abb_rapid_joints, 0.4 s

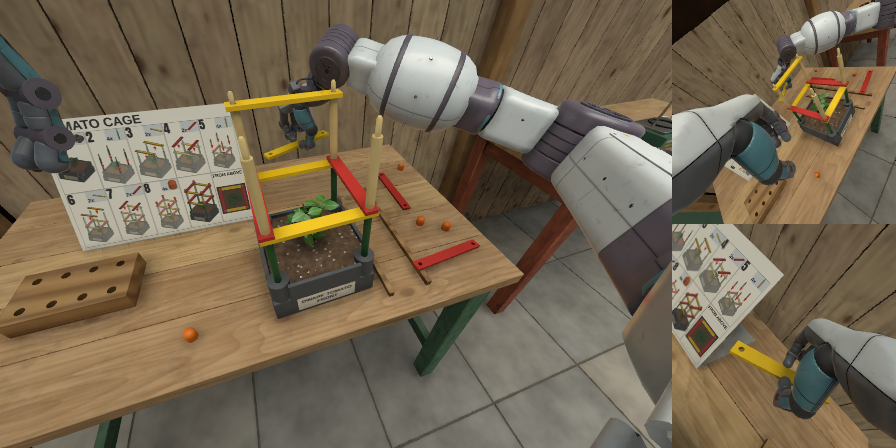R joints 112 57 -67 99 65 -68 31, 857 -312 167, 4 1 -100, 99 16 4, 9, tips 24 37 133, 27 76 135, 9 56 79. L joints 138 52 -60 131 99 -84 39, 519 77 395, 0 0 -100, -71 70 0, 36, tips 21 -30 153, 34 -86 154, 9 -86 155. Torso joints 280. Base. Head -32 43. Camera 248 -44 494, 62 -39 -68, -53 -85 0
T_ROB_R: MoveAbsJ [112.4,57.4,-66.9,98.5,64.7,-68.3,31.4], vmax, fine, tool0;
T_ROB_R: g_MoveTo 8.6;
T_ROB_R: Set_thumb [24.4,36.9,133.1];
T_ROB_R: Set_index [27.2,75.6,135.0];
T_ROB_R: Set_middle [8.7,56.2,78.9];
T_ROB_L: MoveAbsJ [137.8,52.4,-60.5,131.2,98.7,-84.4,39.3], vmax, fine, tool0;
T_ROB_L: g_MoveTo 35.8;
T_ROB_L: Set_thumb [21.3,-29.8,153.1];
T_ROB_L: Set_index [34.1,-85.8,154.4];
T_ROB_L: Set_middle [9.0,-86.3,154.8];
Set_torso [280.2];
Set_base [0.0,0.0,0.0];
Set_head [-32.3,43.2];

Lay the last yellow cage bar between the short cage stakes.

T_ROB_R: MoveAbsJ [119.5,57.9,-64.6,102.8,68.0,-78.3,35.7], vmax, fine, tool0;
T_ROB_R: g_MoveTo 0.0;
T_ROB_R: Set_thumb [25.4,46.8,129.4];
T_ROB_R: Set_index [28.8,66.0,130.5];
T_ROB_R: Set_middle [8.7,56.3,79.0];
T_ROB_L: MoveAbsJ [137.9,52.3,-60.4,131.2,98.8,-84.4,39.3], vmax, fine, tool0;
T_ROB_L: g_MoveTo 36.0;
T_ROB_L: Set_thumb [21.2,-30.3,153.1];
Set_torso [279.3];
Set_head [-32.1,43.1];
